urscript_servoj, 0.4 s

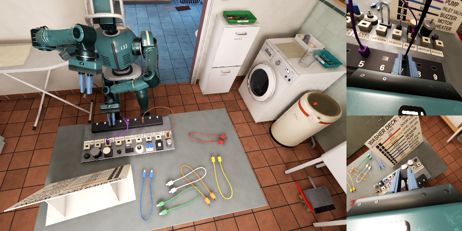R joints 133 11 -99 64 -85 100 72, 550 -94 448, 51 -24 -83, -42 -91 0, 17. L joints 89 -3 -114 102 -153 90 118, 473 -83 62, 86 -4 -51, -4 -100 1, 13. Torso joints 389. Base. Camera 1079 121 968, -54 17 -82, 22 97 6
servoj([2.3289, 0.1918, -1.7262, 1.1094, -1.4832, 1.7486, 1.2584]) # right
rq_move(216) # right
servoj([1.5514, -0.0575, -1.9983, 1.7882, -2.6733, 1.5670, 2.0627]) # left
rq_move(224) # left
set_torso([0.389])
set_base([0.000, 0.000, 0.0000])

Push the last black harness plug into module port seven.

servoj([2.3252, 0.1887, -1.7274, 1.0977, -1.4841, 1.7474, 1.2504]) # right
rq_move(255) # right
servoj([1.5609, -0.0533, -1.9963, 1.7655, -2.5920, 1.5063, 2.0394]) # left
rq_move(255) # left
set_base([0.000, 0.000, 0.0001])
